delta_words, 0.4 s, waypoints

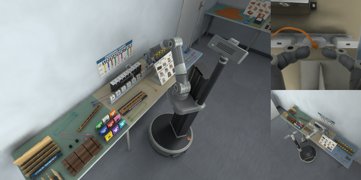R 154 1310 1509, -16 96 21, 68 -5 73, 22, tips 0 -24 158, 30 121 160, 0 22 160, -30 119 161. Base. Camera 1442, 0 76 65, 100 0 0

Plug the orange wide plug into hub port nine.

R right 27 up 134 near 42 tipnear 4 cw 4 tipright 9 open 7t500496500i500503497m500503500r500505496
